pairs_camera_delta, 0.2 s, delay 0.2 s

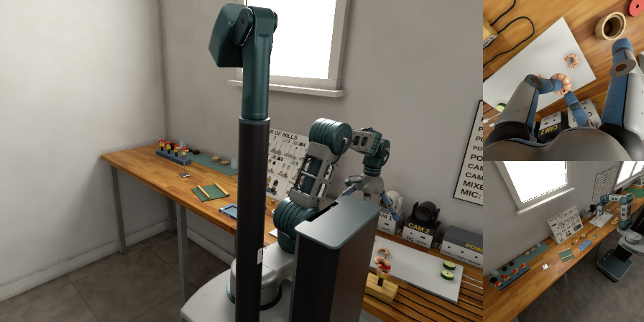R 473 195 1175, -2 94 35, 47 -30 83, 14, tips 0 -18 157, 110 0 149, 0 15 157, -110 0 149. Base. Camera 1558, 2 -94 -33

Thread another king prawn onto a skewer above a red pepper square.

position x=-16 y=-81 z=-16 rotation rx=+0.7 ry=+13.2 rz=+4.9 grip=-13 thumb thumb_x=+0 thumb_y=+4 thumb_z=-1 index index_x=-6 index_y=+0 index_z=+4 middle middle_x=+0 middle_y=-7 middle_z=-3 ring ring_x=+7 ring_y=+0 ring_z=+4
